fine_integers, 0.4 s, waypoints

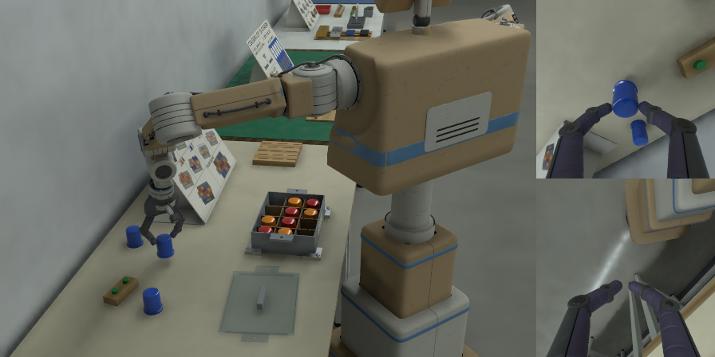R 249 -321 96, 0 1 -100, 21 98 1, 8, tips 0 -13 146, 0 12 146. L 319 553 82, 21 1 -98, -6 100 0, 38, tips 0 27 146, 0 -27 146. Base. Camera -983 955 933, 78 -43 -46, -50 -86 -4
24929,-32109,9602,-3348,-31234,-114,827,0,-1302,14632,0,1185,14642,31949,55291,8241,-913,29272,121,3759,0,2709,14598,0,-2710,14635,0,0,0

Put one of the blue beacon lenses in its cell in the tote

24947,-32132,9590,-3347,-31231,-128,845,0,-1302,14636,0,1157,14652,32222,40367,11024,-1143,28982,537,2243,0,2522,14547,0,-2532,14658,-3,2,-1
